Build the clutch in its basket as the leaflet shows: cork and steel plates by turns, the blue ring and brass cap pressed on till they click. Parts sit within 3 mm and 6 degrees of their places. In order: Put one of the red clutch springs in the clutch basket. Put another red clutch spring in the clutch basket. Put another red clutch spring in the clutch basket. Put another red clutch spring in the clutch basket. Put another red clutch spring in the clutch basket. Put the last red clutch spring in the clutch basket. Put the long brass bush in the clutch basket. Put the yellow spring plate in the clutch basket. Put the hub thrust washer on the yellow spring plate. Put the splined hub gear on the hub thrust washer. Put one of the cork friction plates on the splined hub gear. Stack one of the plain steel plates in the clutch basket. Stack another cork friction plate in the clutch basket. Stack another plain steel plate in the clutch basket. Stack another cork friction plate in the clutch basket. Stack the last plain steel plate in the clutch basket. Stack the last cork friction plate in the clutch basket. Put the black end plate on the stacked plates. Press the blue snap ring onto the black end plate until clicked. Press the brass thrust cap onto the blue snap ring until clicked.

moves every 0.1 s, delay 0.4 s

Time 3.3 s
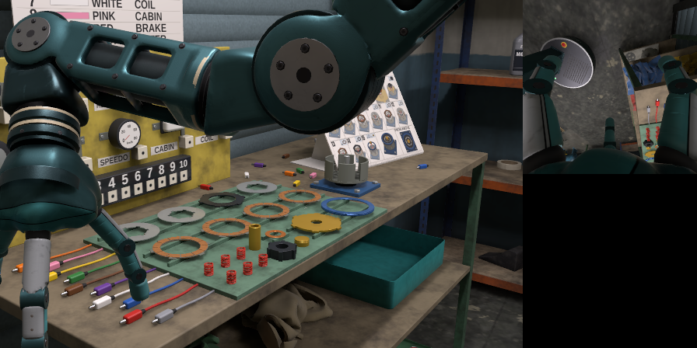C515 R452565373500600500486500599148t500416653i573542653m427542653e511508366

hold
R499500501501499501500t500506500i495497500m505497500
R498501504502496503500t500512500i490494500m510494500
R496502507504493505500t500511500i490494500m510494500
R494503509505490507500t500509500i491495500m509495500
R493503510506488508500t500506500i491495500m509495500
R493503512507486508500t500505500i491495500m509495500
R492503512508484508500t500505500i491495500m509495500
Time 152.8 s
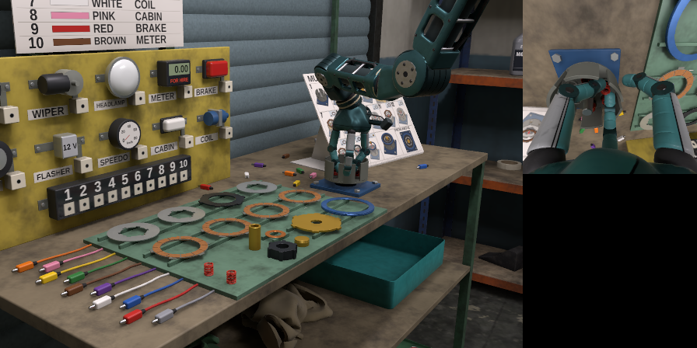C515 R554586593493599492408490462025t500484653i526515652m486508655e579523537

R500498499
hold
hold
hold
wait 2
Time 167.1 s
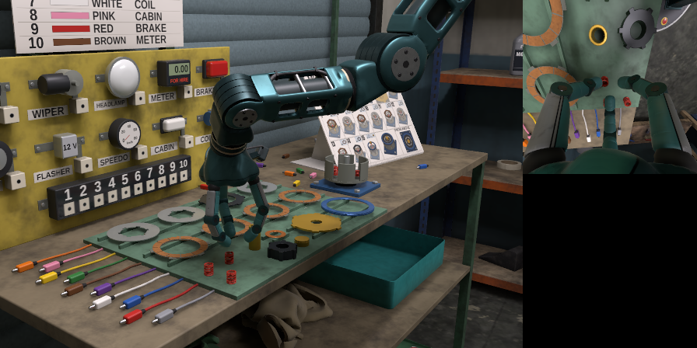C515 R489587480508600499538496408029t500478652i520511652m480511653e551514487

R500506500
hold
hold
hold
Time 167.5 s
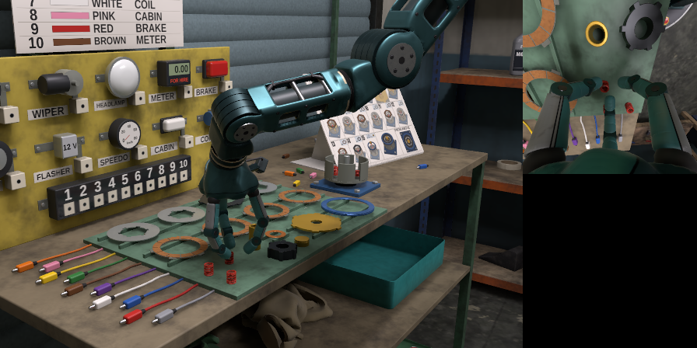C515 R489592479509600499539496408029t500478652i520511652m480511653e549513486

Rt500504501i503502500m503498501
hold
Rt500505500i503502500
Rt500504499i504502500m503498500
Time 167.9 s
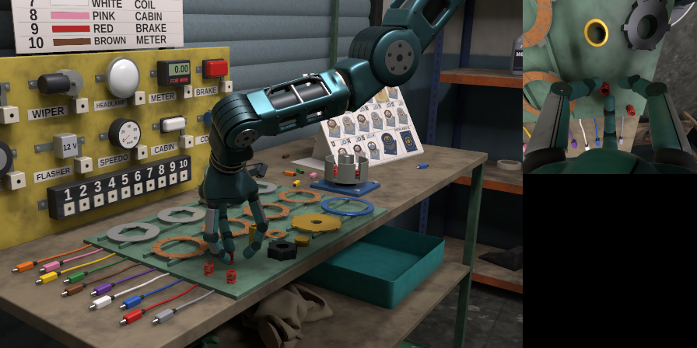C515 R489593479508600499539496408029t500478652i520511652m480511653e549512486

Ri504502500m503498500
Ri504502500
Rm503498500
hold
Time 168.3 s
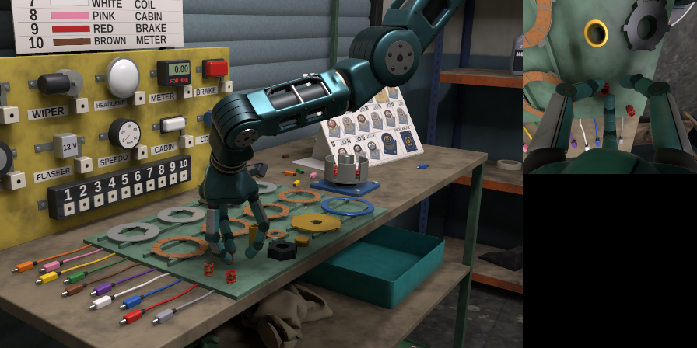C515 R489593479508600499539496408026t500483653i523513652m483510654e549512486

hold
R500496500t500502500m503498500
R500492500
R500487500t500503499
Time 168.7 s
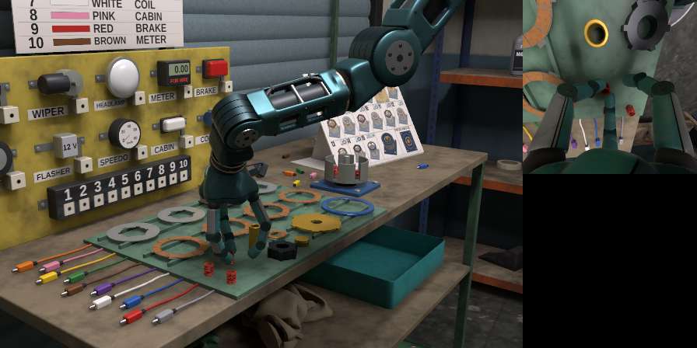C515 R489593479508600499539496408026t500484653i527515652m485509654e549512486

R500483501500501500500
R503481506500502500500
R508480513500504500500
R513480523499508500500
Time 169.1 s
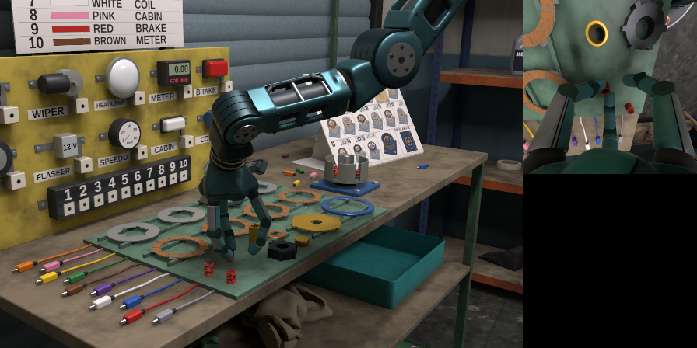C515 R489591479508600499539496408026t500484653i527516653m486508655e550513486

R517481531499511500500
R521484539500513499500
R522487543500515499500
R522490545500517500500
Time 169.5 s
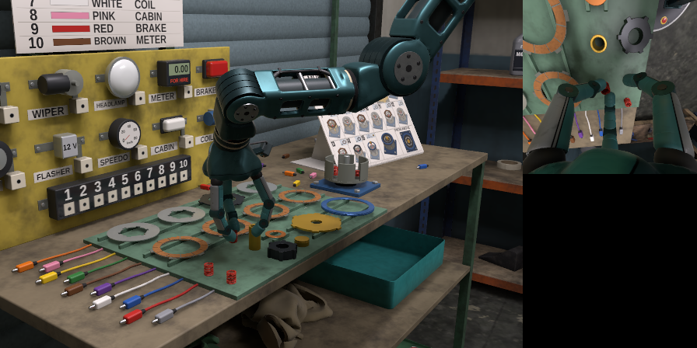C515 R492582484508600498533496406026t500484653i527516652m485508655e555518490

R522492545500517500500
R521494546500517500500
R520495546500518500500
R519496547500518499500
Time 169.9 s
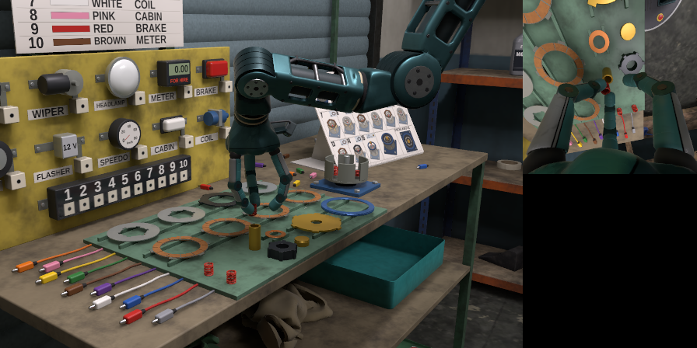C515 R501576501507600496512495401026t500484653i527516652m485508655e563523499

R519496548500518499500
R517497549500519500500
R517498550500519500500
R517498552500519500500
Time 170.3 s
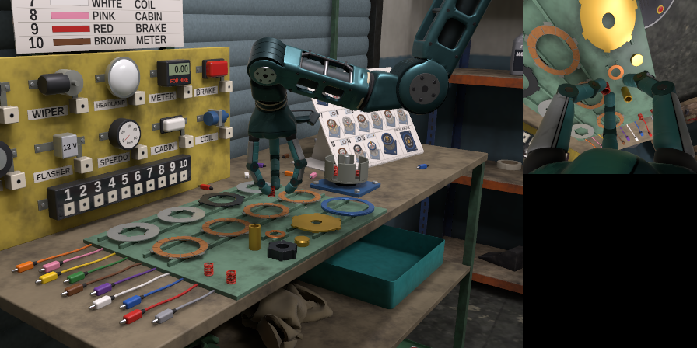C515 R509574520505600493487494401026t500484653i527516652m485508655e569526506

R517498553501519500500
R519498553501519500500
R522498552500519500500
R527499551500520500500
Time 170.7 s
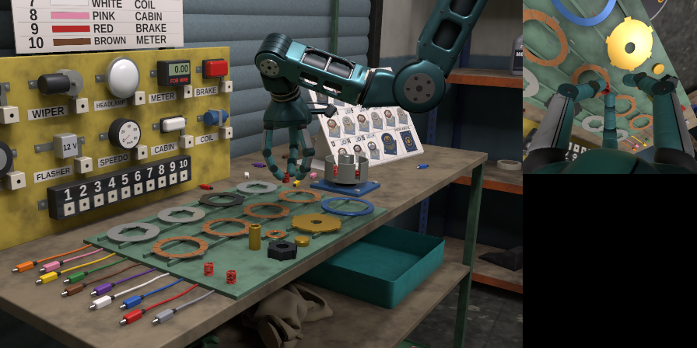C515 R517573541503600491461493408026t500484653i527516652m485508655e571526513

R532499549501520500500
R535499545501519500500
R537500542501518500500
R537501541501518500500
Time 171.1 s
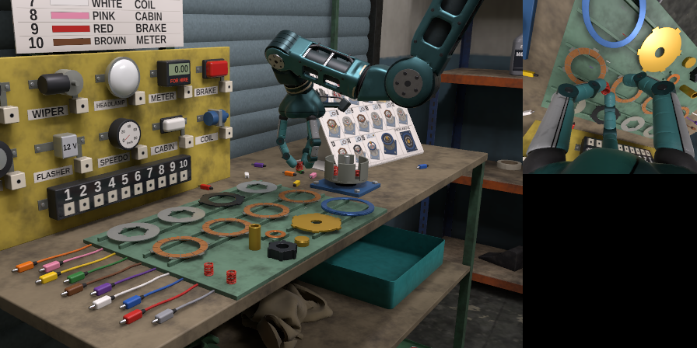C515 R526572563500600490437492423026t500484653i527516652m485508655e571525522

R536501539500518500500
R532502534500516500500
R528503528501513500500
R521503517501509500500
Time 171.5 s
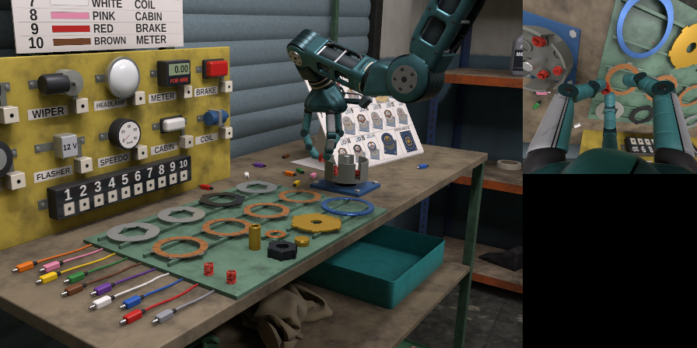C515 R539572579497600491421492440026t500484653i527516653m485508655e574525528

R514503508501506500500
R507503502
R502503500
hold
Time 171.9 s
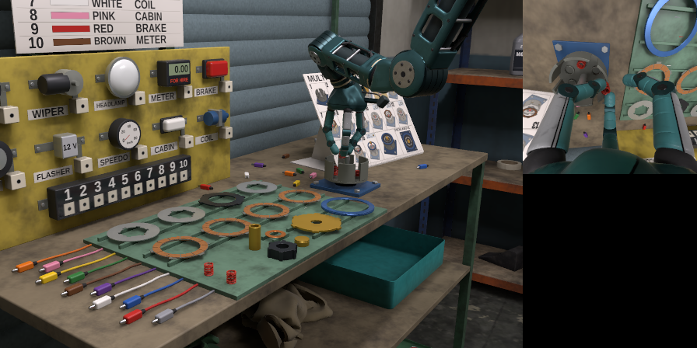C515 R552574592495600492410492458026t500484653i527516652m485508655e577523536

hold
hold
hold
hold
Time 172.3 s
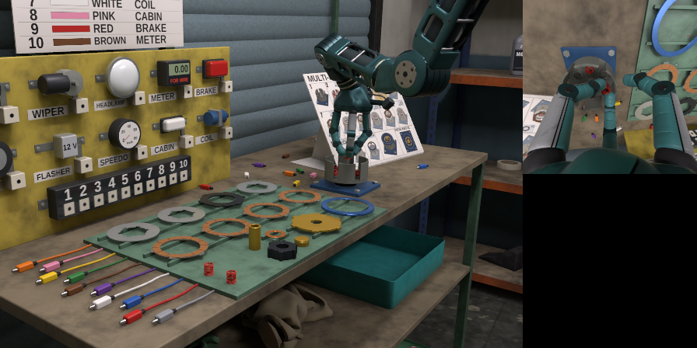C515 R554575593494600492408492461026t500484653i527516652m485508655e579523537

hold
R500500500
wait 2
R499503501499500501500
R498506502499500502500
R499509501
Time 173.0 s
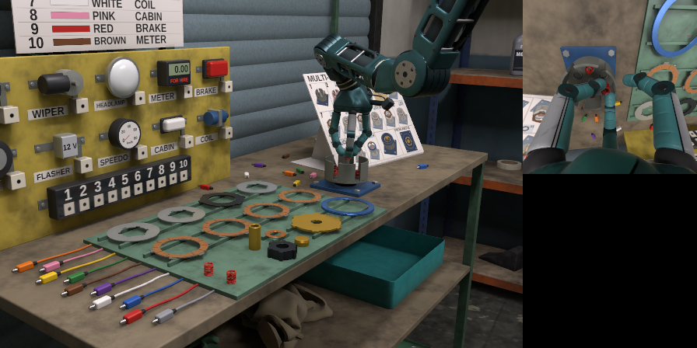C515 R554575593495600492408492461026t500484653i527516652m485508655e578523537

R500512500
R500516500
R500517500
R500514500
R500509500
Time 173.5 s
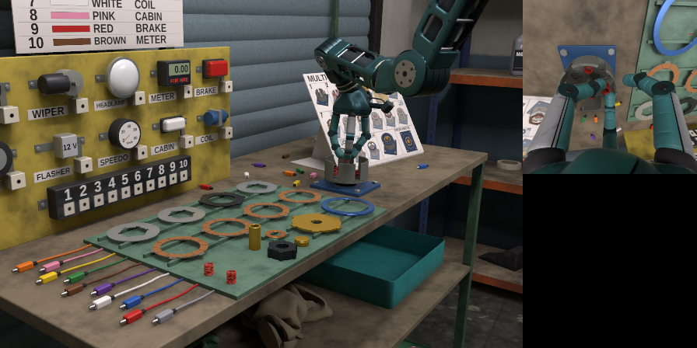C515 R554578593493599491408490461026t500484653i527516652m485508655e579523537

R500506500
R500504500
R500503500
R500502500
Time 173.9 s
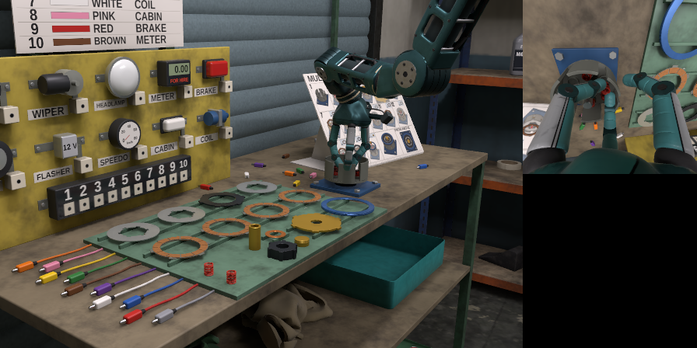C515 R554584593493599491408490461026t500484653i527516652m485508655e579523537

hold
R500501500
hold
hold
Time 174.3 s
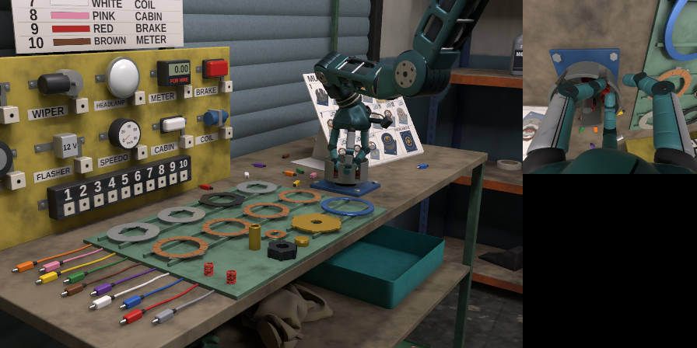C515 R554585593493599491408490461026t500484653i527516652m485508655e579523537

hold
R500501500
R500502500
R500502500
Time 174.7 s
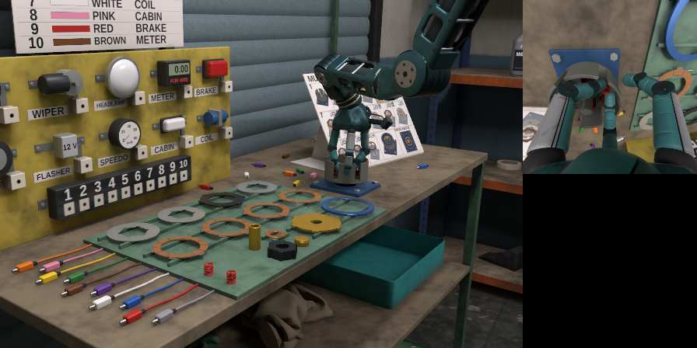C515 R554586593493599491408490461026t500484653i527516652m485508655e579523537

hold
hold
hold
hold
R500499500
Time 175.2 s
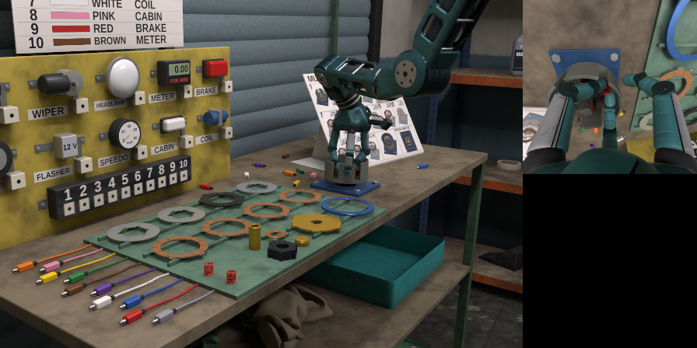C515 R554586593493599492408490461026t500485653i527516652m485508655e579523537

R500498500
hold
R499499500
hold
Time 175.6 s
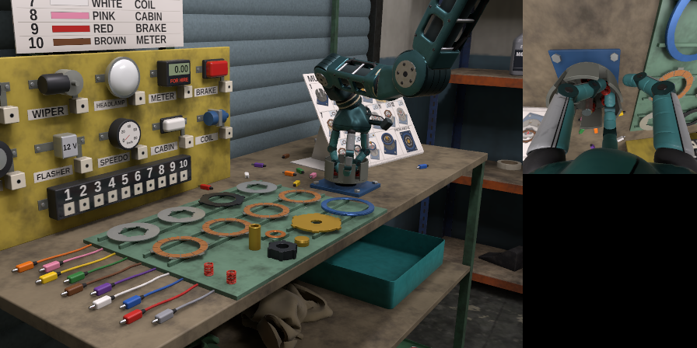C515 R554586593493599492408490461026t500485653i527516652m485508655e579523537

hold
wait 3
R500501500
R500503500
hold
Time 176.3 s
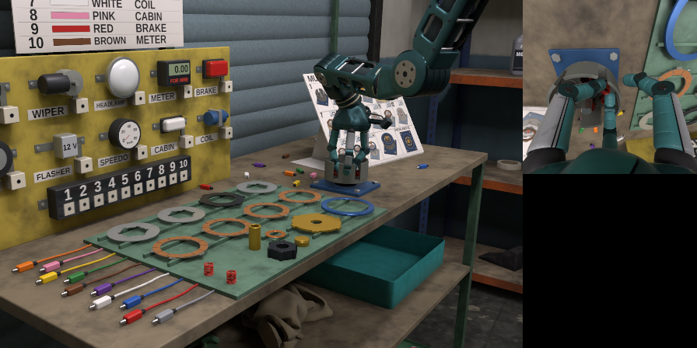C515 R554586593493599491408490461026t500485653i527516652m485508655e579523537

hold
hold
hold
hold
R500499500
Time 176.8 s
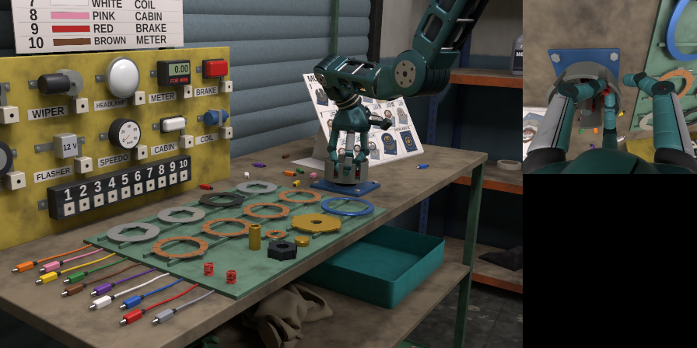C515 R554586593493599492408490461026t500485653i527516652m485508655e579523537

R500498500
R500498500
hold
hold
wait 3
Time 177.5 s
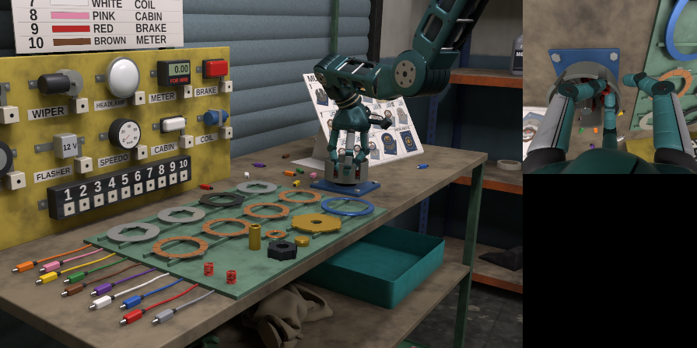C515 R554586593493599491408490461026t500485653i527516652m485509655e579523537

hold
R500497500
R500494500
R501487499
R501481499
R500478500
R500480500
R500485500
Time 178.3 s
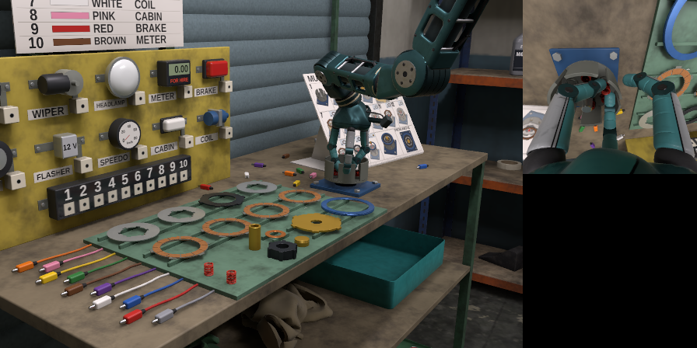C515 R554584593493599492408490461026t500485653i527516652m485509655e579523537

R500492500
R500496500
R500499500
hold
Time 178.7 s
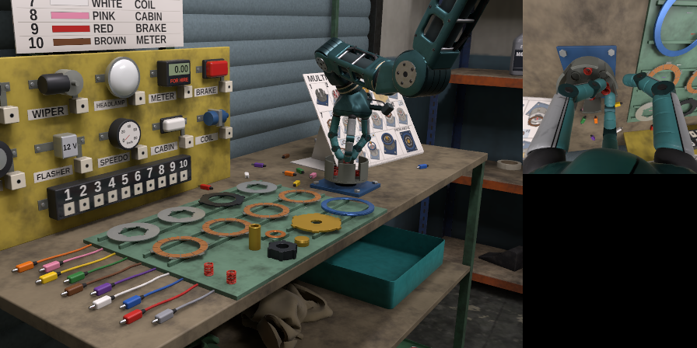C515 R554576593493599492408490461026t500485653i527516652m485509655e579523537

hold
hold
R500509500
R501518500
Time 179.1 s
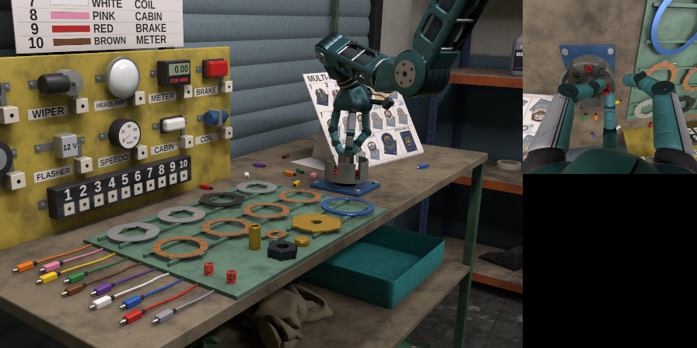C515 R554574593493599491408490461026t500485653i527516652m485509655e579523537

R501521500
R501519500
R500514500
R500510499
R500506500
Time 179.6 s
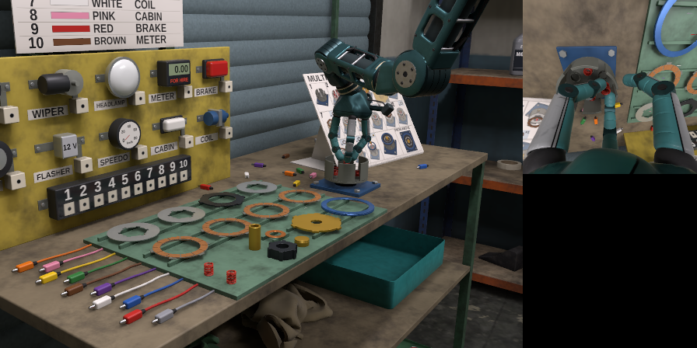C515 R554580593493599491408490461026t500485653i527516652m485509655e579523537

R500505500
R500503500
R500502500
hold
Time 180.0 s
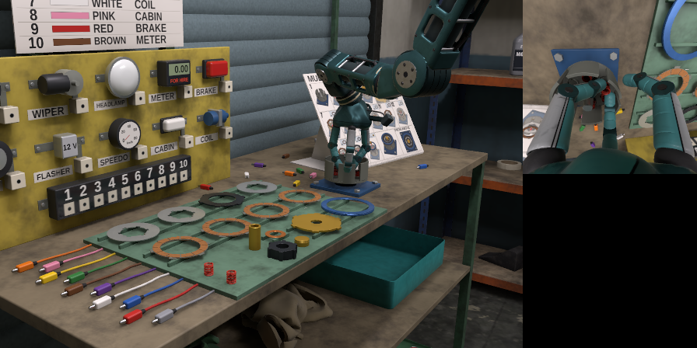C515 R554585593493599491408490461026t500485653i527516652m485509655e579523537

hold
hold
R500502500
R500503500
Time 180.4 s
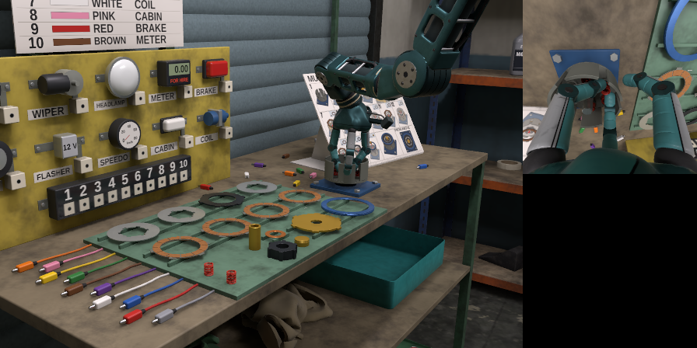C515 R554586593493599491408490461026t500485653i527516652m485509655e579523537

hold
hold
hold
hold
hold
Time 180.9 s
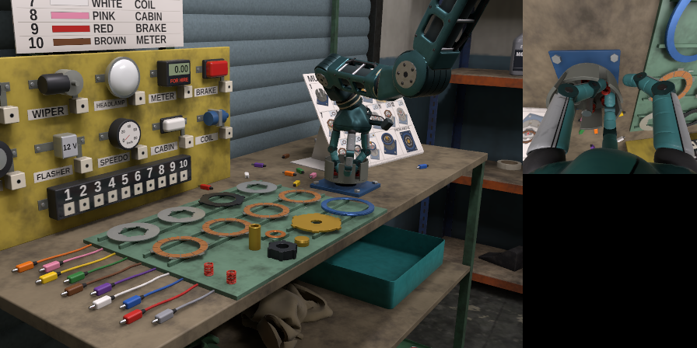C515 R554586593493599491408490461026t500485653i527516652m485509655e579523537

R500501500
hold
R500501500
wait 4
Rt500496499m497502500
hold
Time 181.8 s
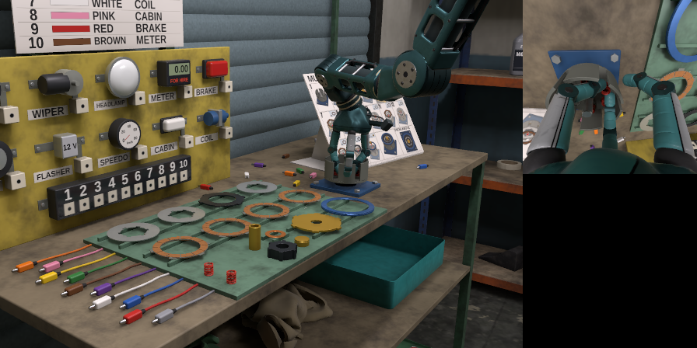C515 R554587593493599491408490461026t500485653i527516652m485509655e579523537

hold
Rt500498501m497502500
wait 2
Rm499500499
hold
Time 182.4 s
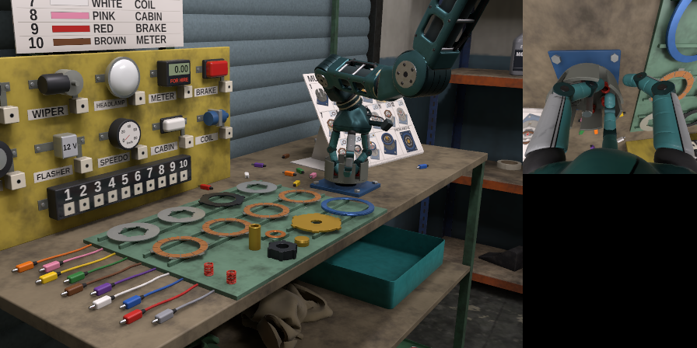C515 R554587593493599491408490461030t500481652i527516652m483510655e579523537

Rm500500499
Rm501499499
Rm502499499
Rm502499499
R500499500m501499499
R500492500
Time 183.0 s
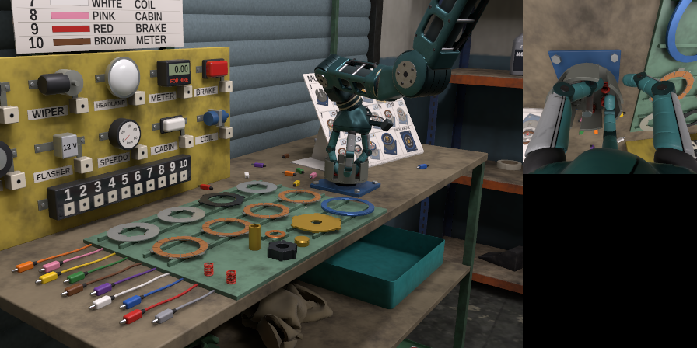C515 R554587593493599491408490461032t500480653i527516652m482510654e579523537

R500485500
R500479500
R499477499
R497479495500498500500
R494484490500495500500
R489489482501491499500
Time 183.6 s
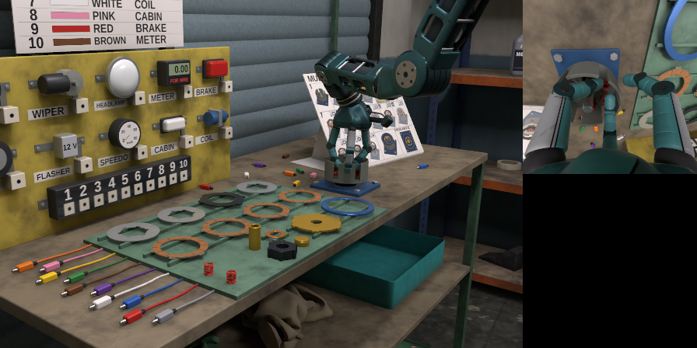C515 R554583593493599492408490461031t500480653i527516652m483510653e579523537

R485492476501488499500
R481495470501485499500
R480497466501483499500
R479498465501482499500
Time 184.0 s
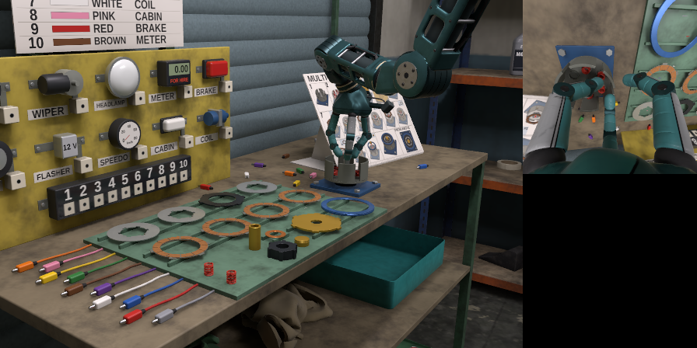C515 R552575591493599492410490457031t500480653i527516652m483510653e579524534

R478499465501481499500
R478500465500481500500
R478501465500481500500
R478502465501481500500
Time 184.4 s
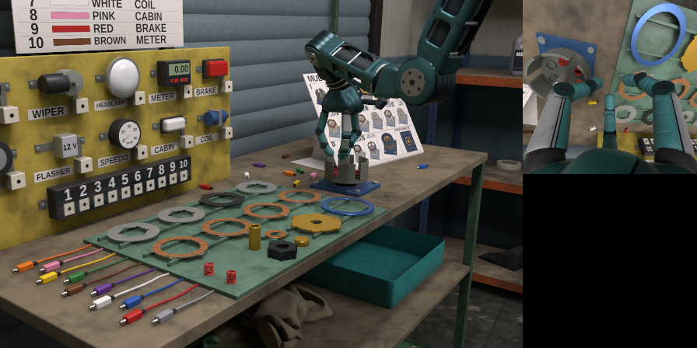C515 R545573578497600493422493438031t500480653i527516652m483510653e579527525

R479502465501481500500
R479502465501481500500
R478502465501480500500
R478503465501480500500
